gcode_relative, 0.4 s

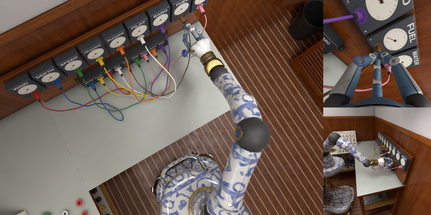R 733 -288 1074, 100 -1 -9, 4 -84 54, 0, tips 0 -4 148, 3 4 148, -7 4 148. Base. Camera 342 51 2018, 16 -9 -98, -50 -87 0

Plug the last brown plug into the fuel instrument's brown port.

G91 G1 X-6.5 Y-0.1 Z0.6 A0.0 B0.0 C0.0 S71.7
